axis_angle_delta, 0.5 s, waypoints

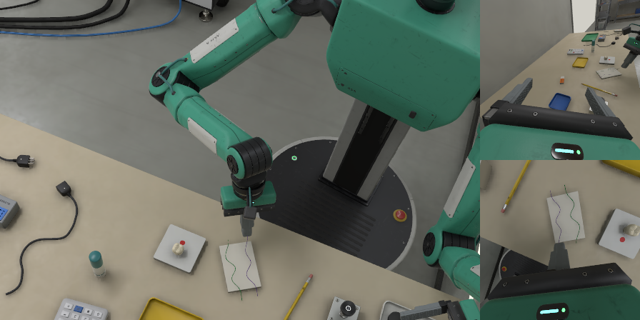R 516 -122 854, 24 21 -95, 66 -75 -1, 0. L 615 269 1017, 61 -74 -29, -79 -51 -35, 110. Camera 1053 58 2040, -49 -20 -85, -51 86 9

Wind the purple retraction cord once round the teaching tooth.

right position: 2.6 1.5 9.0; rotation: 0.03 -0.04 -1.00 15.7
left position: 0.0 0.0 0.0; rotation: -0.01 -0.98 -0.18 0.1
